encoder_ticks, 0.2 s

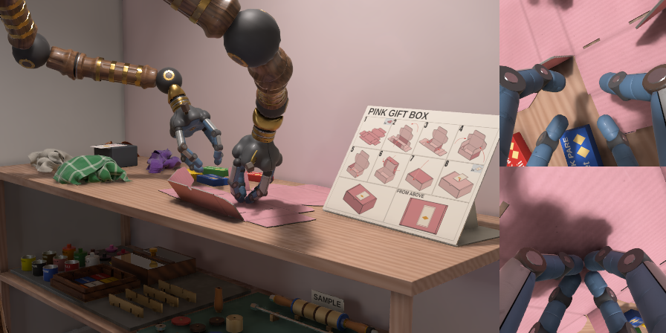R joints 35 57 -104 80 75 -55 -44, 664 -13 22, 0 40 -91, -1 91 40, 10, tips 0 -13 176, 17 0 179, 0 17 179, -17 0 179. L joints 65 55 -101 90 81 -57 40, 677 219 87, 17 -54 -83, -95 -31 1, 60, tips 0 39 178, 40 0 179, 0 -40 179, -40 0 179. Torso joints 495. Base. Camera -323 -1514 373, 55 82 -15, 83 -55 0
2447,2697,867,2960,2905,1425,1543,10,0,-13,176,17,0,179,0,17,179,-17,0,179,2792,2675,894,3077,2969,1404,2503,60,0,39,178,40,0,179,0,-40,179,-40,0,179,495,0,0,2048

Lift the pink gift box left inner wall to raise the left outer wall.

2439,2684,865,2937,2906,1437,1529,45,0,-47,189,19,-2,180,0,17,179,-17,0,179,2854,2676,844,3139,2873,1408,2626,60,0,40,178,40,0,178,0,-39,179,-40,0,179,494,0,0,2048
